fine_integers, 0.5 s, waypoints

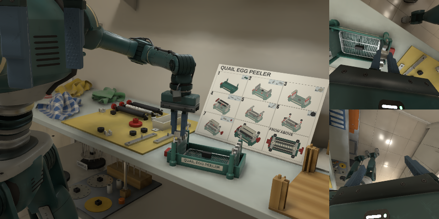R 303 -373 1243, 0 0 -100, 0 -100 0, 110. L 388 244 952, 0 0 -100, -97 25 0, 19. Base. Camera 481 -707 1304, -14 95 -28, 99 16 4
30314,-37270,124293,31398,-2,-10,11000,38811,24434,95212,19187,-24853,15,1888,0,0,0

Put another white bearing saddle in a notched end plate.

30316,-37270,124293,31408,9,-36,11000,38731,24410,93753,19184,-24854,21,0,18,6,-3
